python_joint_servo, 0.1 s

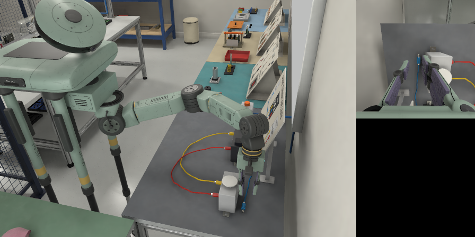R joints -21 102 84 70 76 95 40, 820 -181 123, 0 -12 -99, -100 0 0, 30. Torso joints 620. Base. Camera 857 -944 918, -28 79 -55, 95 29 -7
arm.servo_j([-0.371, 1.787, 1.463, 1.214, 1.327, 1.657, 0.696])
arm.gripper.move(0.030)
torso.move(0.620)
base.move(0.000, 0.000, 0.000)

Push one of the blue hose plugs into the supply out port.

arm.servo_j([-0.349, 1.781, 1.483, 1.174, 1.331, 1.677, 0.716])
arm.gripper.move(0.025)
